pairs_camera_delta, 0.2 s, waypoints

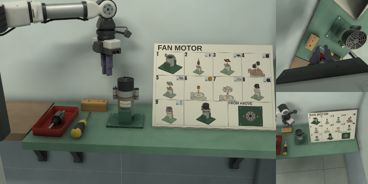R -114 -75 1101, -1 94 34, 66 26 -70, 16. Camera 472, 0 -94 -34

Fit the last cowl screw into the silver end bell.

position x=-6 y=+6 z=+15 rotation rx=-0.1 ry=+24.4 rz=+8.9 grip=-3
